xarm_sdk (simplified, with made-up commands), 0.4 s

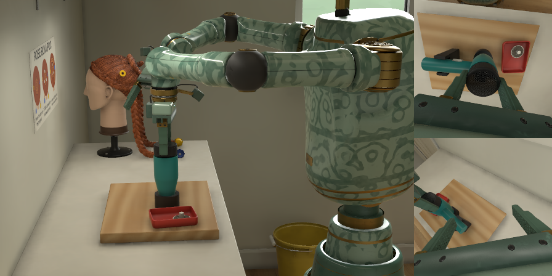R 590 -145 251, 49 49 -72, 71 -71 1, 110. L 545 51 188, 1 0 -100, 20 98 0, 58. Base. Camera 655 1696 627, -13 -96 -25, -99 13 -1
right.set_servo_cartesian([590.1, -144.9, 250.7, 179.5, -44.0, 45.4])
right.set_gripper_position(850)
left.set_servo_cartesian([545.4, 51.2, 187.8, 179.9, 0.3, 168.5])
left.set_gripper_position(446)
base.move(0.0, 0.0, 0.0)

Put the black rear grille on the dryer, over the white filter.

right.set_servo_cartesian([590.5, -145.0, 250.5, 179.6, -44.0, 45.3])
left.set_servo_cartesian([545.9, 52.1, 188.0, 179.5, -0.4, 118.1])
left.set_gripper_position(369)
base.move(-0.1, 0.0, 0.0)
